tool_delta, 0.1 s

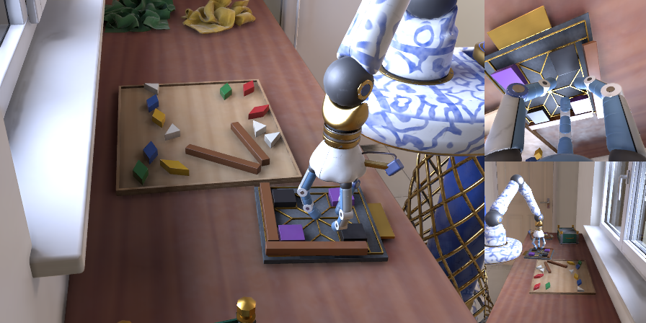R 170 613 789, 1 100 -1, -72 0 -70, 34, tips 0 -24 146, 22 12 146, -22 13 147. Base. Camera 667, 1 54 84, 100 -3 0

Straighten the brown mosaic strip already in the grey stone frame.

R505511500500500482499t500500500i500500500m500500500 B500500500
